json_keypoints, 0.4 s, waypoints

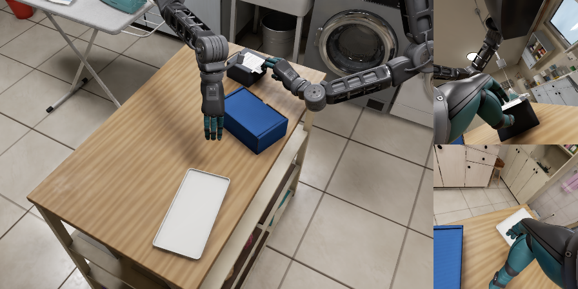R 556 -104 988, -20 -11 -97, 89 40 -23, 96, tips 16 -12 123, 21 106 124, 4 106 125, -12 107 121. L 186 -51 921, -43 -69 -58, 15 58 -80, 30, tips 15 -24 124, 21 -69 126, 4 -69 125, -13 -70 122. Base. Camera 1308 248 1837, -59 -28 -76, -41 91 -1
{"right": {"points": [579.8, -90.2, 1104.7, 504.3, -126.9, 1001.2, 607.1, -80.1, 974.7], "thumb": [15.7, -11.9, 123.1], "index": [21.3, 106.0, 124.1], "middle": [3.7, 106.1, 124.9], "ring": [-12.5, 107.2, 121.2]}, "left": {"points": [237.8, 31.3, 990.4, 189.7, -36.9, 900.6, 182.3, -66.0, 940.7], "thumb": [14.7, -24.2, 124.2], "index": [20.9, -69.4, 125.6], "middle": [4.1, -69.4, 125.4], "ring": [-12.6, -69.8, 121.8]}, "base": [0.0, 0.0, 0.000]}

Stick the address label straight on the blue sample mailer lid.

{"right": {"points": [580.0, -90.3, 1104.9, 504.7, -126.9, 1001.3, 607.3, -80.2, 974.9], "thumb": [15.6, -12.2, 123.5], "index": [21.5, 105.9, 124.6], "middle": [3.7, 106.3, 124.9], "ring": [-12.4, 107.0, 121.1]}, "left": {"points": [237.8, 29.3, 989.0, 188.1, -38.8, 900.0, 179.6, -67.2, 940.7], "thumb": [14.8, -24.2, 124.2], "middle": [4.2, -69.7, 125.4]}, "base": [-0.2, 0.1, 0.000]}
